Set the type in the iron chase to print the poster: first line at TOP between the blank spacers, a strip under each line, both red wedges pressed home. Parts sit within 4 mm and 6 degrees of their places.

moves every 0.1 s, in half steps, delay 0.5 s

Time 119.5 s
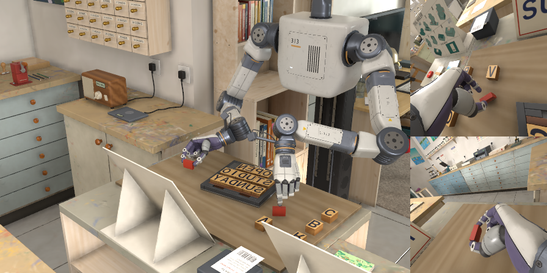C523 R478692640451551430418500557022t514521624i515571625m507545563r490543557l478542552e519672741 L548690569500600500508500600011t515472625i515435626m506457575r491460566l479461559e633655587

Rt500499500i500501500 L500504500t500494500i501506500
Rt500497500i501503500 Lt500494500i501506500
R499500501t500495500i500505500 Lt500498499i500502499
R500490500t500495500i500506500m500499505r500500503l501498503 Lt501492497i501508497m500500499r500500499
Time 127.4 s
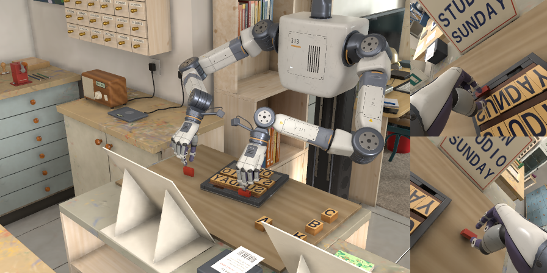C523 R477689639500600500443500418011t515528624i516565625m506544575r490540567l479539560e481636742 L526691596507599510557488582008t515470624i516437626m506456574r490460566l479461560e616656591

L503520506i499493502
L503506506i498492502
L503498506i498492502
L503492503i499493502
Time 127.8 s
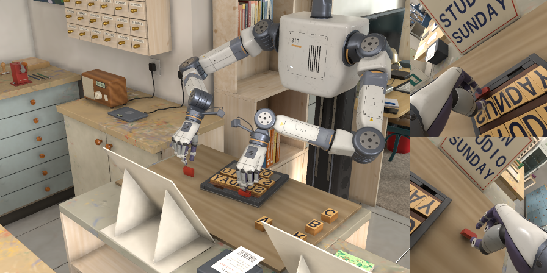C523 R477689639500600500443500418011t515528624i516565625m506544575r490540567l479539560e481636742 L525692595505600508556490582007t515470624i516440624m506456574r490460566l479461560e617656591

L500490500i499494502
Li499498501
Li500503499
Li501504499
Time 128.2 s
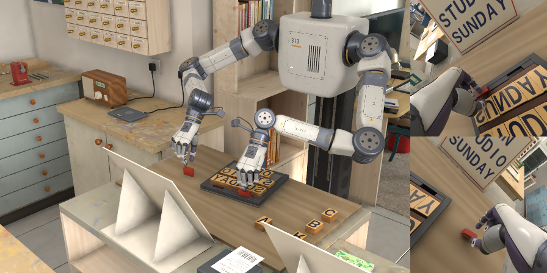C523 R477690639500600500443500418011t515528624i516565625m506544575r490540567l479539560e481636742 L526691596506599509557489582009t515470624i515437625m506456574r490460566l479461560e616656590

L500500500i501504499
hold
L497500494494500503500
L493500490490500507500
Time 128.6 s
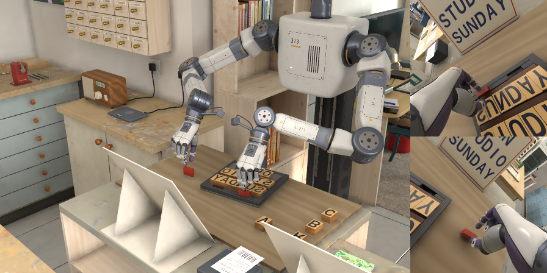C523 R477689639500600500443500418011t515528624i516565625m506544575r490540567l479539560e481636742 L526690596507599510557488582011t515470624i514433627m506456574r490460566l479461560e616656590

L490502487487500510500
L490506487487500510500
L493516490490500507500
L497524494
L500522500
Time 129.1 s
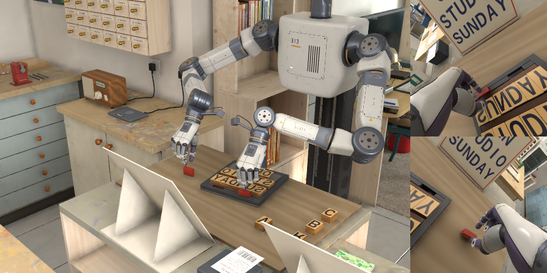C523 R477689639500600500443500418011t515528624i516565625m506544575r490540567l479539560e481636742 L525690595505600506557492582009t515470624i515436626m506456574r490460566l479461560e616656590

L501514501t500495500i500505500
hold
L501502501t500495500i500506500
Lt500501500i501506500
